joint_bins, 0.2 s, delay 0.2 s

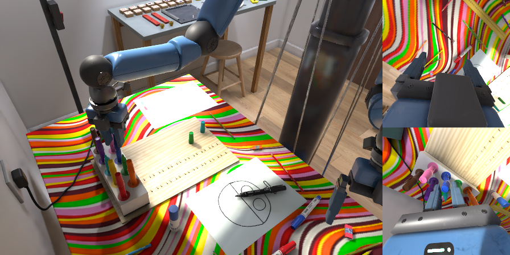R joints 11 32 66 0 -99 -39, 615 -321 151, 0 0 -100, -47 88 0, 26. L joints 7 6 119 -3 -105 7, 507 281 233, 34 9 -94, 26 -97 0, 94. Torso joints 736. Base. Camera 905 205 711, -57 -47 -67, -64 77 0

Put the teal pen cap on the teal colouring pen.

132 123 147 128 114 112 63 128 128 128 128 128 128 255 128 128 128 128
